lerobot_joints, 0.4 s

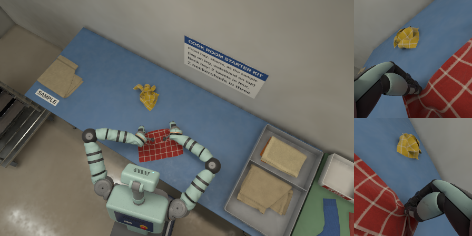R joints 116 55 -84 100 91 -69 73, 628 -45 37, 0 0 -100, 91 41 0, 0, tips 13 33 104, 18 40 105, 3 40 105. L joints 127 63 -96 122 105 -105 147, 546 139 37, -2 -1 -100, -89 -45 2, 0, tips 12 -39 105, 18 -38 104, 3 -41 107. Torso joints 89. Base. Camera 136 -251 1707, 32 11 -94, 27 -96 -2
{"right_j1.pos": 116.0, "right_j2.pos": 54.8, "right_j3.pos": -84.1, "right_j4.pos": 99.7, "right_j5.pos": 91.2, "right_j6.pos": -69.0, "right_j7.pos": 73.4, "right_grip.pos": 0, "right_thumb_x.pos": 13.0, "right_thumb_y.pos": 33.0, "right_thumb_z.pos": 103.8, "right_index_x.pos": 17.8, "right_index_y.pos": 40.4, "right_index_z.pos": 104.9, "right_middle_x.pos": 2.8, "right_middle_y.pos": 40.3, "right_middle_z.pos": 104.9, "left_j1.pos": 127.2, "left_j2.pos": 63.0, "left_j3.pos": -95.7, "left_j4.pos": 121.7, "left_j5.pos": 104.8, "left_j6.pos": -104.5, "left_j7.pos": 146.6, "left_grip.pos": 0, "left_thumb_x.pos": 11.6, "left_thumb_y.pos": -38.8, "left_thumb_z.pos": 104.7, "left_index_x.pos": 18.0, "left_index_y.pos": -37.8, "left_index_z.pos": 104.0, "left_middle_x.pos": 3.0, "left_middle_y.pos": -41.2, "left_middle_z.pos": 106.7, "t1.pos": 88.7, "forward.pos": 0.0, "left.pos": 0.0, "turn_left.pos": 0.0}

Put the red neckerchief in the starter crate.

{"right_j1.pos": 116.4, "right_j2.pos": 55.0, "right_j3.pos": -83.9, "right_j4.pos": 99.5, "right_j5.pos": 92.0, "right_j6.pos": -69.4, "right_j7.pos": 73.1, "right_grip.pos": 1, "right_thumb_x.pos": 18.0, "right_thumb_y.pos": 65.7, "right_thumb_z.pos": 84.9, "right_index_x.pos": 14.8, "right_index_y.pos": 17.9, "right_index_z.pos": 91.4, "right_middle_x.pos": 4.8, "right_middle_y.pos": 29.4, "right_middle_z.pos": 98.2, "left_j1.pos": 127.8, "left_j2.pos": 63.2, "left_j3.pos": -95.6, "left_j4.pos": 121.6, "left_j5.pos": 105.6, "left_j6.pos": -104.8, "left_j7.pos": 146.2, "left_grip.pos": 0, "left_thumb_x.pos": 17.6, "left_thumb_y.pos": -74.5, "left_thumb_z.pos": 83.8, "left_index_x.pos": 14.2, "left_index_y.pos": -16.1, "left_index_z.pos": 89.9, "left_middle_x.pos": 5.0, "left_middle_y.pos": -26.4, "left_middle_z.pos": 97.4, "t1.pos": 88.7, "forward.pos": 0.0, "left.pos": 0.1, "turn_left.pos": 0.0}
